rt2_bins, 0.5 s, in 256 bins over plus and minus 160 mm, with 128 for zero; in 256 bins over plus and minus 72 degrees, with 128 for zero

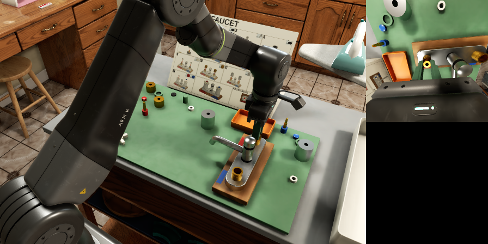R 628 -179 95, 0 0 -100, -100 -7 0, 18. Base. Camera -39 -360 715, 63 41 -66, 55 -84 0

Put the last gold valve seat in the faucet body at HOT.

0 128 128 126 128 128 128 179 128 128 128
